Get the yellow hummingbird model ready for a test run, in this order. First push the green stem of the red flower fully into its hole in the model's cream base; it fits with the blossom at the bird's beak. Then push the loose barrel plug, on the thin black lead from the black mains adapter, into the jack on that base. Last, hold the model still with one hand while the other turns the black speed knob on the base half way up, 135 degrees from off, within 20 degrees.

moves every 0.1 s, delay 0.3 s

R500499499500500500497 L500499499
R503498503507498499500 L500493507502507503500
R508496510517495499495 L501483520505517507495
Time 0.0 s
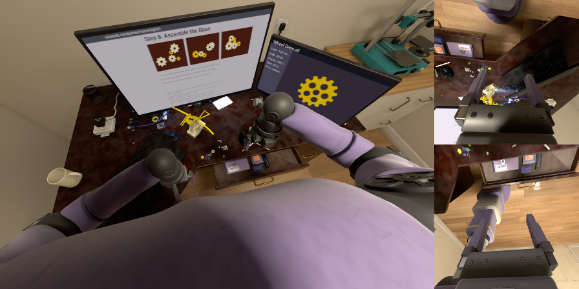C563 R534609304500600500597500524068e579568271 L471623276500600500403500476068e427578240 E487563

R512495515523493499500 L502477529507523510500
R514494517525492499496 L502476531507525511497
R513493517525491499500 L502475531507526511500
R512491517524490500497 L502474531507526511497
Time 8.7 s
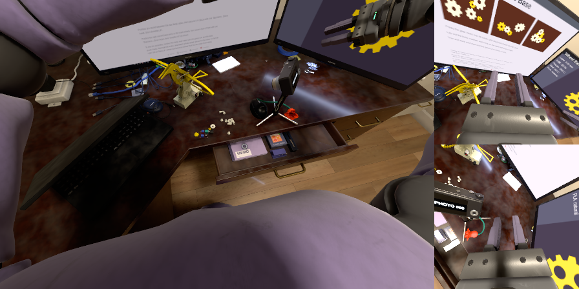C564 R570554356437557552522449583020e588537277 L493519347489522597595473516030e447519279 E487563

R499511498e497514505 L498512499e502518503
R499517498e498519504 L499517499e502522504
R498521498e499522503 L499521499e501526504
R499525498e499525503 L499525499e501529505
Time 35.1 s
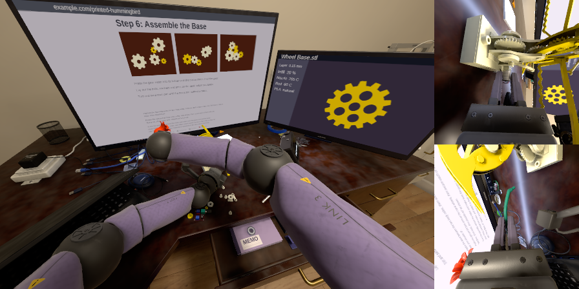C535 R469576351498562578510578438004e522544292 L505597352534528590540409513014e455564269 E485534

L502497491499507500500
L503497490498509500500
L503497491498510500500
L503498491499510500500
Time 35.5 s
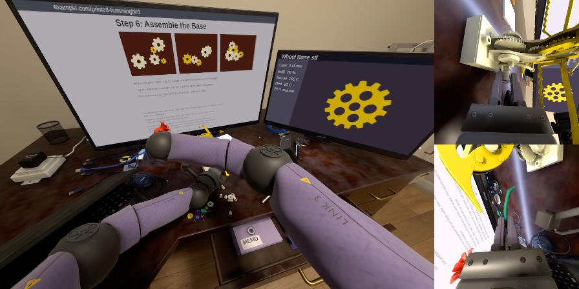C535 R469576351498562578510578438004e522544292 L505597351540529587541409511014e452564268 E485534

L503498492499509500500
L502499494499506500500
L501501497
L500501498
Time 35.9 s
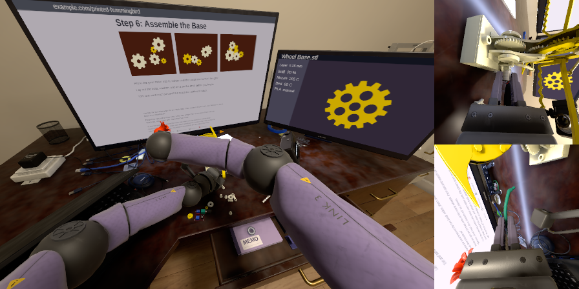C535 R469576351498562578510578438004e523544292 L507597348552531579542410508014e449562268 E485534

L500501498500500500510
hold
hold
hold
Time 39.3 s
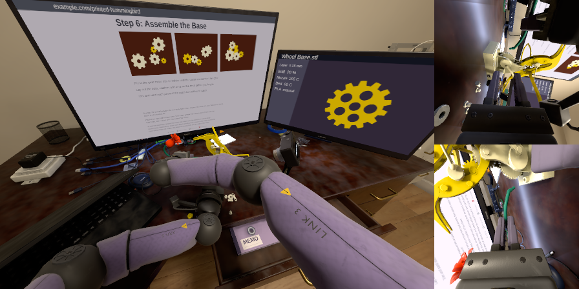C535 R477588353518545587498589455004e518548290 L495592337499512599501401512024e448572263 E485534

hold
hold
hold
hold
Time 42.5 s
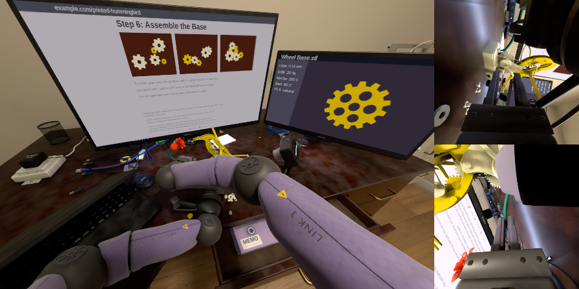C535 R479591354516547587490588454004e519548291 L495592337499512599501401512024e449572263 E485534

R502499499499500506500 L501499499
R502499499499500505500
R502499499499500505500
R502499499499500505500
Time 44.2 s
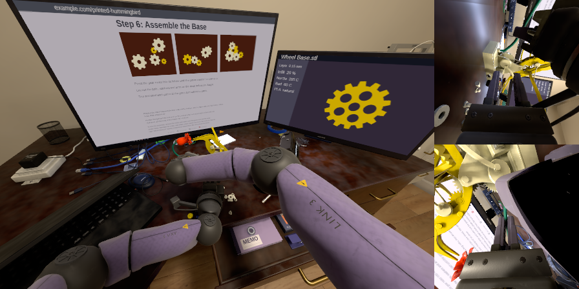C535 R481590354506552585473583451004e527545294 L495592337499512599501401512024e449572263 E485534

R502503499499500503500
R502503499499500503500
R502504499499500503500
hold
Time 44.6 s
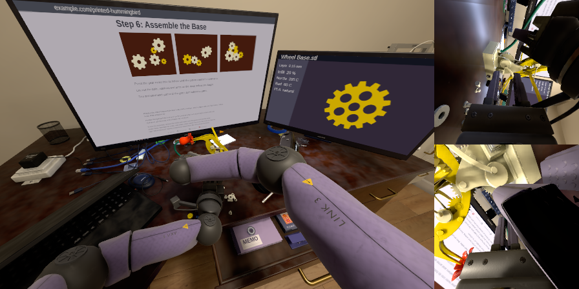C535 R481590354503553585468581451004e529546294 L495592337499512599501401512024e449572264 E485534

hold
R501503499
R501501499
R501500499499500500500
R501498499
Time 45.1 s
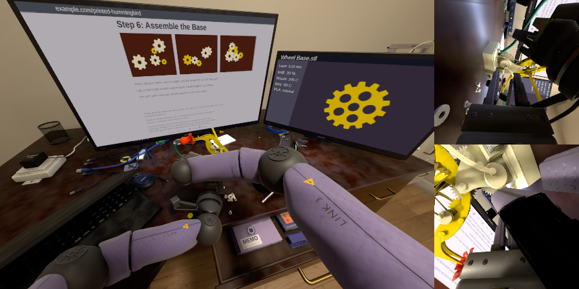C535 R481590354502552585467581451004e530546295 L495592337499512599501401512024e449572264 E485534

R500498499499500500500
hold
hold
hold
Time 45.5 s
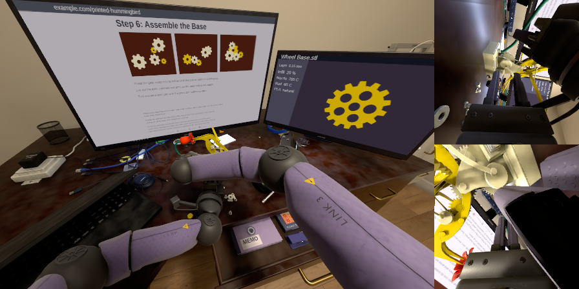C535 R481590354502554584467580450004e530545294 L495592337499512599501401512024e449572263 E485534

Le501495504
Le502485509
R501499498 Le504478513
L500499499e506476513
Le508476512
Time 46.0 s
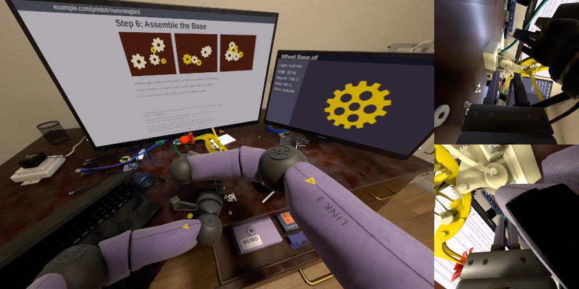C535 R481589354502554584467580450004e530545294 L495592337499512599501401512024e449569265 E485534

Le510476510
R501499498500500499500 Le507483506
hold
hold
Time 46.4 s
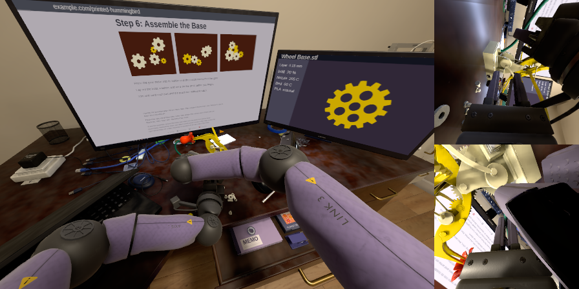C535 R481589354502554584467580450004e530545294 L496592337499511599501401511024e452558270 E485534

hold
R500499499500500500512 L499499499500500500497
L499499499500500500497
R500499498 L500499498500500500497
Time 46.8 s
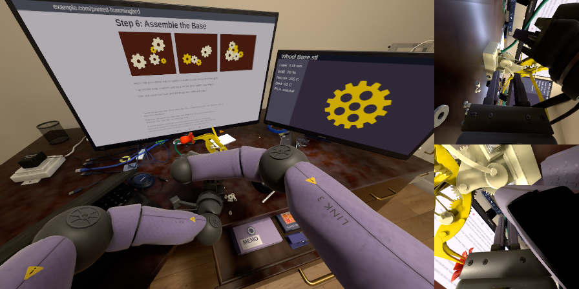C535 R481589353502554584467580450004e530545294 L495592337499512599501401512024e452556271 E485534

hold
R500497494 L498498488499498502500
R500493488 L494497470496495506500
R498492484499500501500 L487498462491492513500e493491501
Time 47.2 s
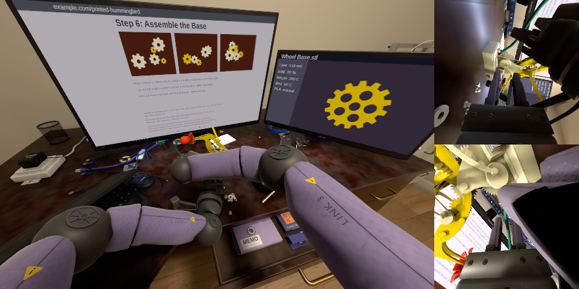C535 R481589354502554584467580450016e530545294 L495592337499512599501401512021e452556271 E485534

R493497483495498504500 L480502466485488521500e498488502
R488503485490496507500 L475505474479490526500e497485502
R485509486486495510500 L473505481475496527500e490480501
R481511488484494513500 L474503486473505525500e483474499
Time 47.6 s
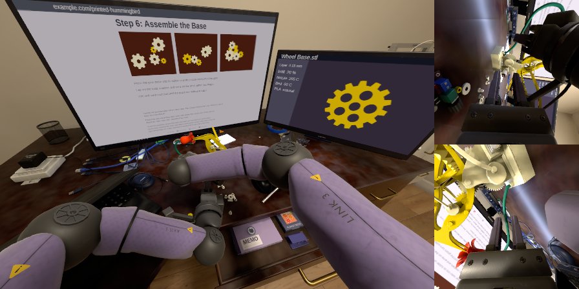C535 R480587348500556583466578447016e532543295 L490592323484524596518405526021e450553271 E485534

R479511491484494514500 L477501489473514522500
R480511493484493514500 L481497492477521520500
R479510494483493514500 L484492493482527518500
R480509495483493514500 L487489493488531517500
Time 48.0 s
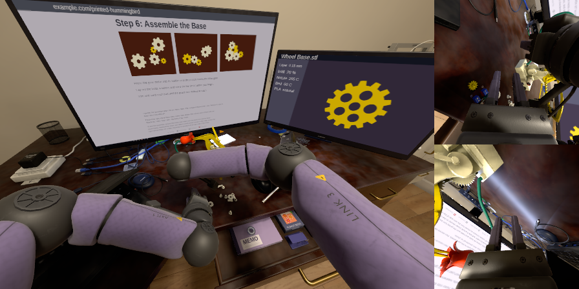C535 R472592343482572567459556428016e533545295 L479594317476551583552435555021e443542270 E485534

R480509494484493515500 L488486493495533517500
R480509493485493515500 L489485493501533518500e468487476
R481508493485494515500 L491486493506532519500e466505475
R486506494489495512500 L493488494510531520500e470512476
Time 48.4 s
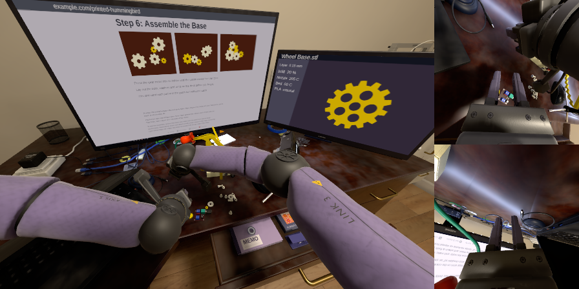C535 R462597341459580544459526413016e531549294 L473589314497562578587464532021e431528263 E485534

R494502496 L495490494513530522500e476510478
L499492495514528524500e482510483
R502498497500500500500 L502493497515525525500e488512487
Re498502499 L504495499517524526500e493510493
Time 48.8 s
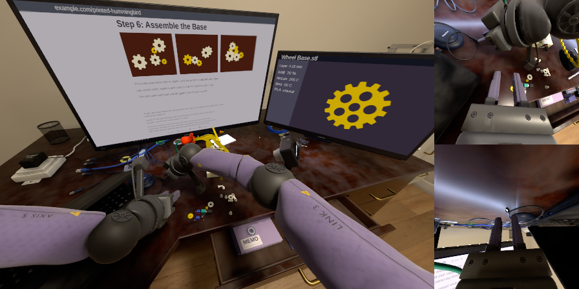C535 R456600340444578528462506408016e527554292 L470584312518554582598493484021e418531252 E485534

L505497501518522527500e497508497
L506499503518520528500e501508502
L508501503518519527500e501509503
L508501502514515521500e500508502
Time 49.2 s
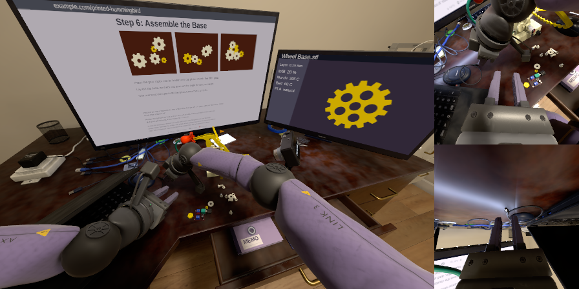C535 R456600340444578527462505408016e527554292 L471582311529543586580538454021e414535248 E485534

L504499500507507510500e502505502
hold
L501499499
hold
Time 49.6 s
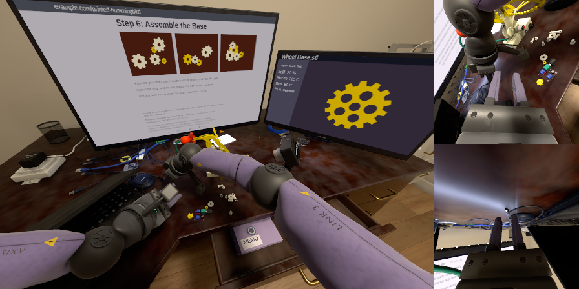C535 R456600340444578527462505408016e527554292 L473583313536535586553568450021e414538248 E485534

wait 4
R503498497 L502499499
hold
hold
hold
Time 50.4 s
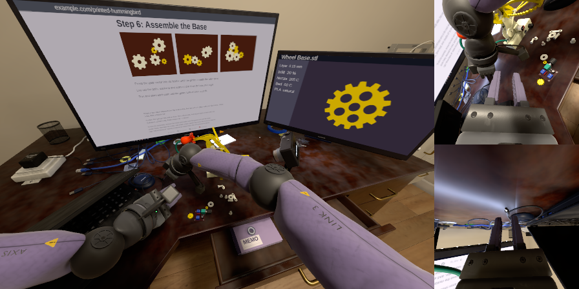C535 R456600340444578527462505408016e527554292 L473583313536535586554568450021e414538248 E485534

R499504499500500502497
R496509500501501503500
R496509500501501503500
R497507500
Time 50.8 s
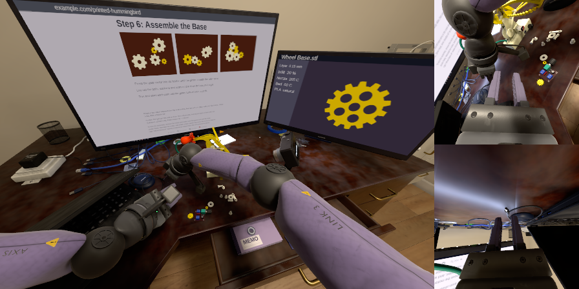C535 R456600340444578527462505407016e527555292 L473583313536535586554568450021e414538248 E485534

R498505498500500502500
R500503498
hold
R502499497
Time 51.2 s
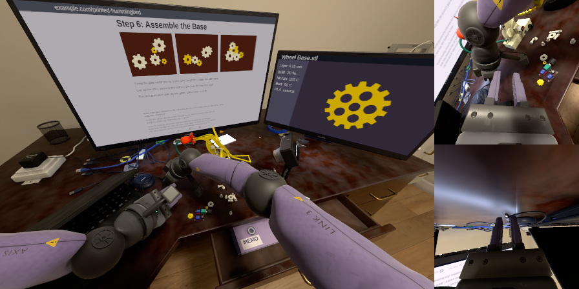C535 R454604341441576528462504408013e523558290 L473583313536535586554568450021e414538248 E485534

hold
R502499497500500500487
hold
hold
hold
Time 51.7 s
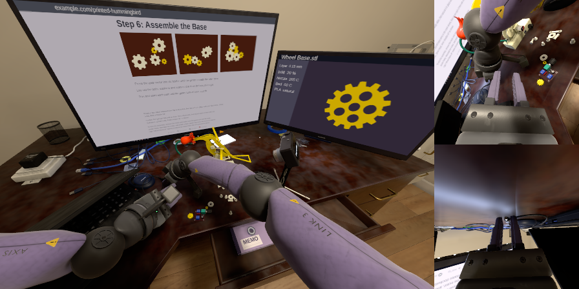C535 R453605341440575528462504408013e522558290 L473583313536535586554568450021e414538248 E485534

hold
hold
hold
hold
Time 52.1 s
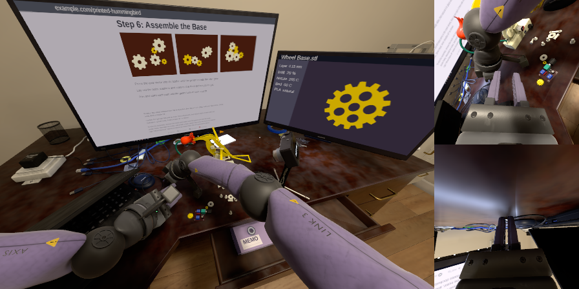C535 R453605342440575528462504408004e522558290 L473583313536535586554568450021e414538249 E485534

R503493497
R504487495
R507484492501496499500
R510484490501492498500
R512486489501488497500
R513488488501485497500
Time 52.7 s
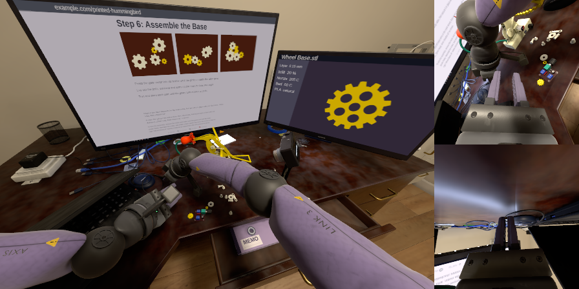C535 R454601340440576527464505407004e526556291 L473583313536535586554568450021e414538248 E485534

R513489488500484497500
R513489488500484496500
R513489487501484496500
R514489488501484497500
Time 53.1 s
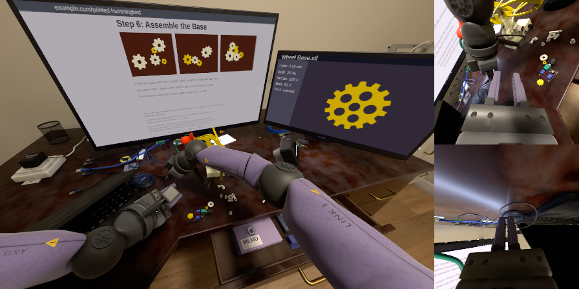C535 R459596336440578516484507402004e532554293 L473583313536535586554568450021e414538248 E485534

R514489488501484497500
R513490488501484496500
R513491488500484496500
R513491488500485496500
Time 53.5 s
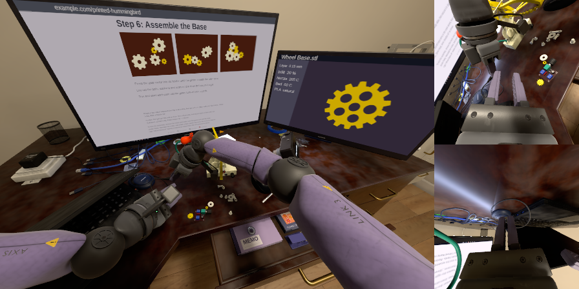C535 R465591331442581502509509401004e537552294 L473583313536535586554568450021e414538248 E485534

R513491487500485496500
R513492487500484496500
R513492487500484496500
R513492487500484496500
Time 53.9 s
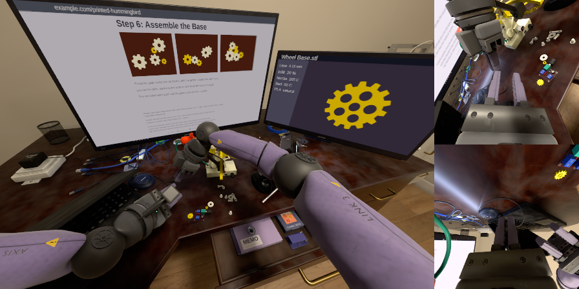C535 R470588327448585490533509406004e538549295 L473583313536535586554568450021e414538248 E485534

R513491487500484497500
R513491488500486497500
R508495492500491498500
hold
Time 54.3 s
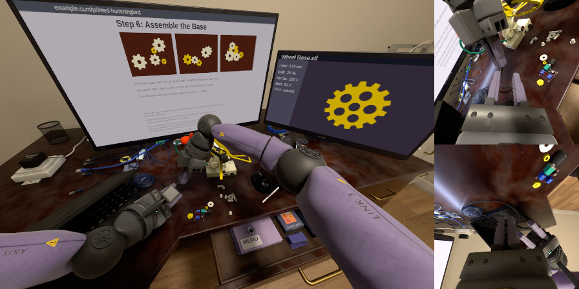C535 R476584322457587478555507417004e539547295 L473583313536535586554568450021e414538248 E485534

R501499498
hold
hold
hold
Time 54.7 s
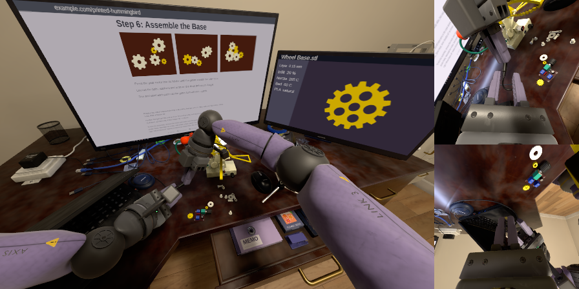C535 R477583320460588475562506422004e539546295 L473583313536535586554568450021e414538248 E485534

hold
hold
R501500499
hold
R500500498
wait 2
L502500504
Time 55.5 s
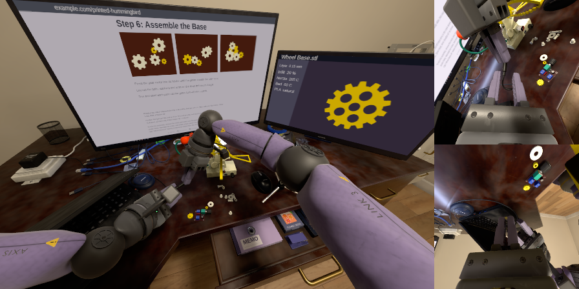C535 R477583321460588475562506422004e539546295 L473583313536535586554568450021e414538248 E485534

L504502510500500500497
L504502511
L504502509
L503502505501500501497
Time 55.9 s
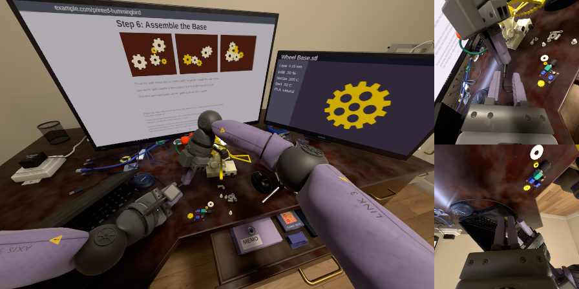C535 R477583321460588475562506422004e539546295 L474583315536535586554568450021e415538250 E485534

L502501503
L501500501500500500500
hold
hold
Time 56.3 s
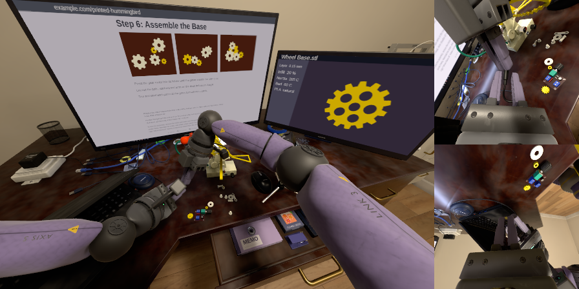C535 R477583321460588475562506422004e539546295 L475584319535535587553569450017e417539252 E485534

L500499499500500500483
hold
hold
L501499499
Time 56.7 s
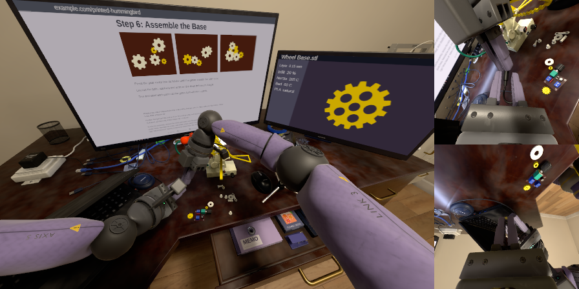C535 R477583321460588475562506422004e539546295 L475584319536535587553568450008e417539252 E485534

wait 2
R501499498501500500512
hold
R501500498500500500500
hold
R504495500
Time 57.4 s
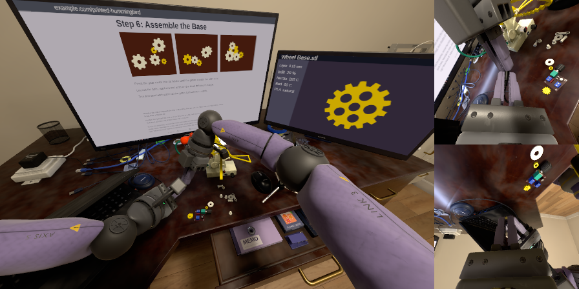C535 R477583321460588475562506422015e539546295 L475584319536535587553568450008e417539252 E485534

R510486504
R510484502501504503500 L497500496498497498500
R503487493501511509500 L490503490493493493500
R496488485500517515500 L485505486490490490500
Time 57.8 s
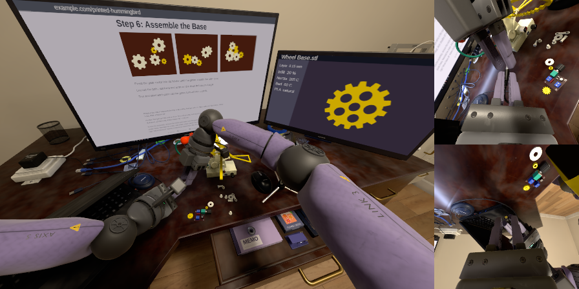C535 R479581322460588475562506422016e540545295 L475584319536535586553568450008e417539252 E485534

R493486481497520519500 L484505485489489490500
R494487479493519522503 L484506485489489490500
R496489479490516524500 L484506486489488489500
R500493478488512525500e530520485 L484506486489488490500
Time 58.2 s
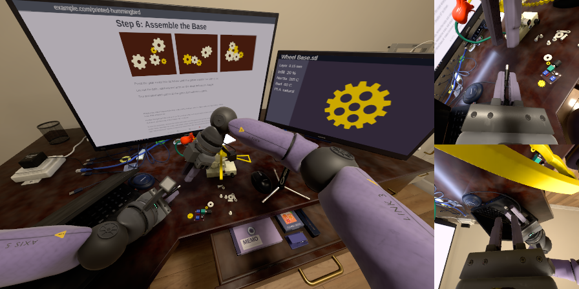C535 R478575317439578486540515410016e554548294 L469586314529542586568554450008e413539248 E485534

R504497477487510526500 L484506485489489490500
R508500479486511526500 L485506485489489489500
R511502482486512525500 L485506485490488490500
R514505488486515523500 L484506485490488490500e493504484
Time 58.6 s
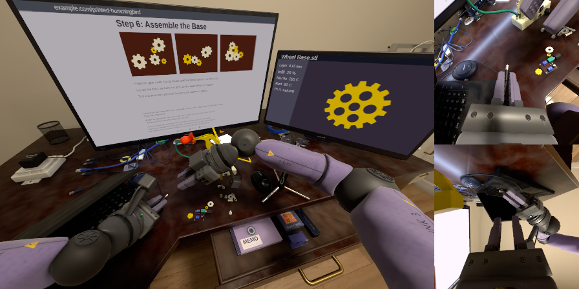C535 R478572308413548490516509402019e569556286 L462589307522553582584533456008e409538241 E485534

R516508496485518520500 L484506485489489490500e493506482
R518512504486521517500 L488504488492492492500
R520516511486523513500 L495502494496496496500
R521519517485524509500
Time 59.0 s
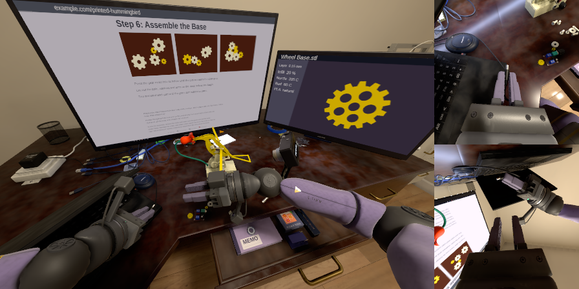C535 R484574303401514506493488401019e580567274 L454592301517562576594512469008e406540233 E485534

R522521522484525507500
R523521526484525506503
R522521529483524504500
R520520532481523503500
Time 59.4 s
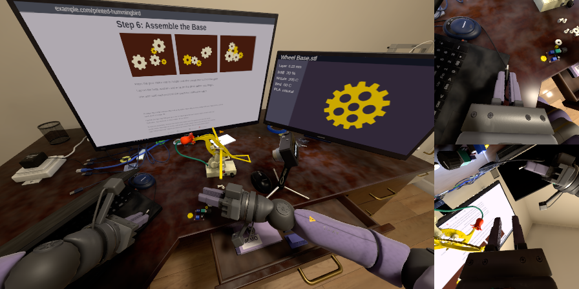C535 R493582311408504540462463415019e584574262 L453593300517564575596508472008e405540232 E485534

R517517534480521503500
R514513535481519503500
R511510534482517502500
R509508533482516502500
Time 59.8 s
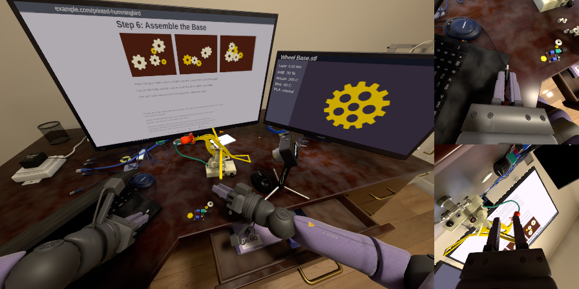C535 R501590324424512564442443442022e584574262 L453593300517564575596508472008e405540232 E485534

R509506532482517501500 L500499499
R507504524486513500500
R503501511493506500500
hold
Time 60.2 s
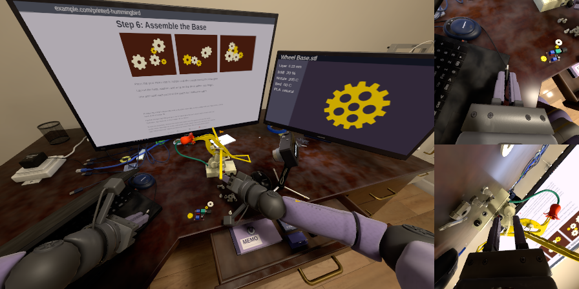C535 R506595341444533576432429481022e579568274 L453593300517564575596508472008e405540232 E485534

hold
hold
hold
hold
hold
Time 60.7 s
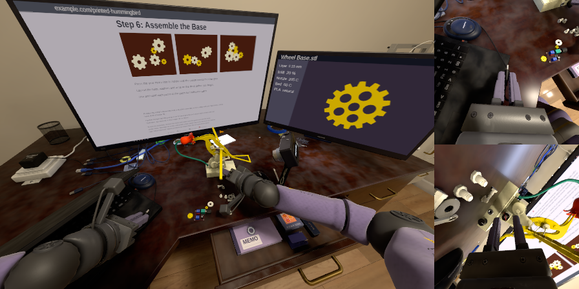C535 R507596344449538577431428489022e577567276 L453593300517564575596508472008e405540232 E485534

R500499500 L500500499
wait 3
R498502504
R496504509
R496503508
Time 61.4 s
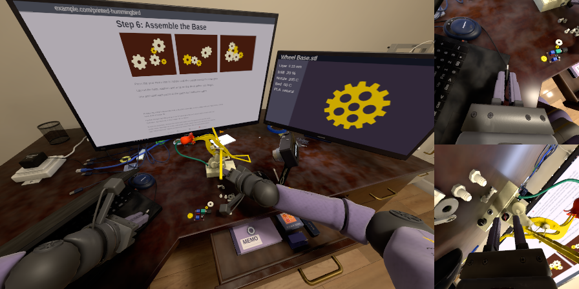C535 R507596344448538577432428489022e577567276 L453593300517564575596508472008e405540232 E485534

R497501505
R498500502 L500499498
hold
L500499499
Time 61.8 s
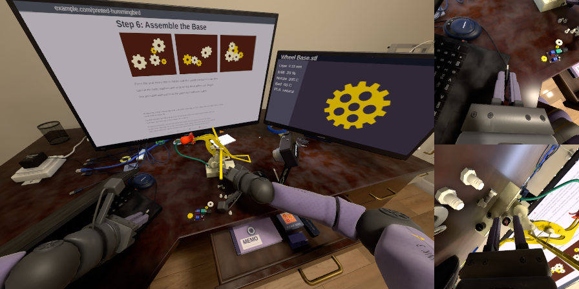C535 R505597348448538577432428489022e574568278 L453593300517564575596508472008e405540232 E485534

R501499498500501501478
hold
R500499499
hold
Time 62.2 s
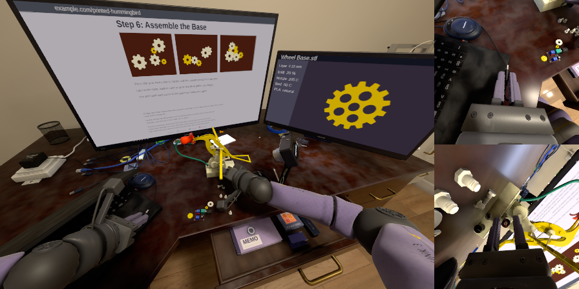C535 R505597348449537577432428490022e574568278 L453593300517564575596508472008e405540232 E485534

hold
hold
R500493498
R499485496
R495476494501502500500
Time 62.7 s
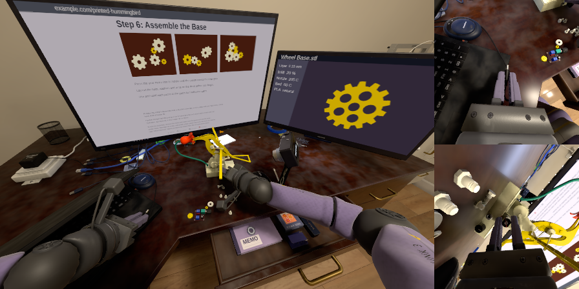C535 R505597348449537577432427490015e574568278 L453593300517564575596508472008e405540232 E485534

R489470491501504500500
R485470488500505500500
R481474486500506500500
R478483483501508500500
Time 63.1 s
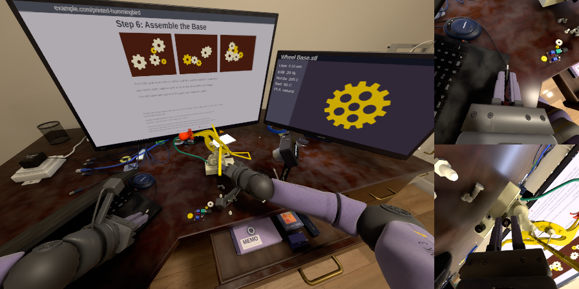C535 R503590346451537579432428492015e574565280 L453593300517564575596508472008e405540231 E485534

R475491481501509500500
R474496479500510501500
R473498479500510501500
R472499479500510500500
